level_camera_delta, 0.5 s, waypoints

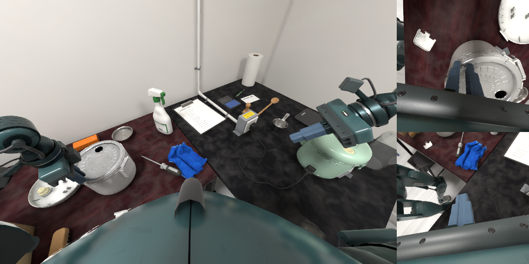R 274 284 239, -70 71 8, 13 1 99, 0. L -377 409 179, -1 100 0, -62 -1 78, 12. Base. Head -2 47. Camera 580, 0 74 68, 100 0 0

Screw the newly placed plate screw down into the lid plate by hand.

R500500500500500500503 L500506501500498500499 B500500500
